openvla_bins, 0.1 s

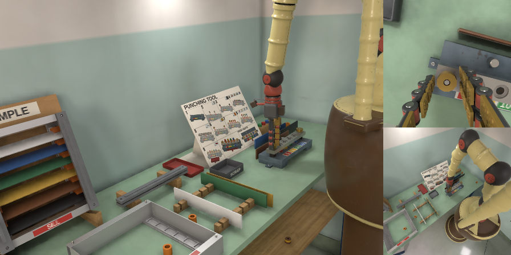R 341 64 1459, 7 94 32, 43 -32 84, 40. Base. Camera 1483, -7 -94 -33

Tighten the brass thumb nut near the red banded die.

128 128 128 125 91 116 78 128 128 128
